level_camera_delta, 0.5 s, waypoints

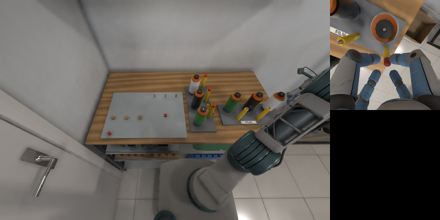R 668 524 407, 0 100 1, 95 0 -33, 35, tips 0 -26 157, 26 0 157, 0 28 157, -26 0 157. Base. Head 2 55. Camera 686, 0 82 57, 100 0 0

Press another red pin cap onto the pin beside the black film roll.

R393471504499497501505t500497500i504500501m500502500r498500500 B500500500
